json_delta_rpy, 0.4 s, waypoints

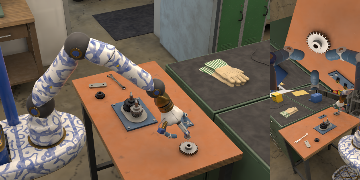R 565 -266 81, 40 -21 -89, -4 97 -25, 46, tips 0 -31 133, 27 15 132, -27 15 132. Base. Camera -28 -1233 1078, 31 76 -57, 92 -39 -2

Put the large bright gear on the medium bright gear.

{"arm": {"position": {"x": 25.7, "y": -11.0, "z": -40.3}, "rotation": {"roll": 9.7, "pitch": 18.2, "yaw": 1.5}, "thumb": {"thumb_x": 0.0, "thumb_y": 0.1, "thumb_z": 0.0}, "index": {"index_x": 0.0, "index_y": 0.1, "index_z": -0.1}, "middle": {"middle_x": 0.7, "middle_y": 0.5, "middle_z": 0.3}}}
